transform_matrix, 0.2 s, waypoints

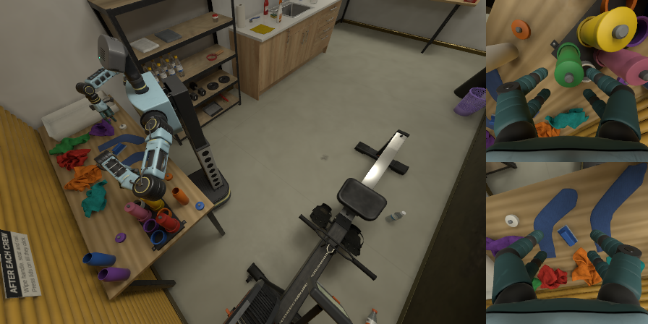R 333 -363 1079, 0 0 -100, 0 100 0, 66, tips 19 -41 131, 19 41 131, -19 41 131, -19 -42 131. L 339 200 1021, 0 1 -100, 55 83 0, 54, tips 19 35 131, 19 -35 131, -19 -35 131, -19 35 131. Base. Camera 32 942 1869, -27 -49 -83, -84 54 -5
right matrix: -1.000 0.001 -0.004 0.333 0.001 1.000 0.003 -0.363 0.004 0.003 -1.000 1.079; gripper: 0.066; thumb: 0.019 -0.041 0.131; index: 0.019 0.041 0.131; middle: -0.019 0.041 0.131; ring: -0.019 -0.042 0.131
left matrix: -0.832 0.555 -0.002 0.339 0.555 0.832 0.006 0.200 0.005 0.004 -1.000 1.021; gripper: 0.054; thumb: 0.019 0.035 0.131; index: 0.019 -0.035 0.131; middle: -0.019 -0.035 0.131; ring: -0.019 0.035 0.131
base: 0.000 0.000 0.000

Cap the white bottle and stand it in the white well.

right matrix: -1.000 0.000 -0.001 0.338 0.000 1.000 -0.001 -0.413 0.001 -0.001 -1.000 1.038; thumb: 0.019 -0.042 0.131; ring: -0.019 -0.041 0.131
left matrix: -0.919 0.394 -0.004 0.337 0.394 0.919 0.006 0.219 0.006 0.004 -1.000 1.065; gripper: 0.053; ring: -0.019 0.034 0.131
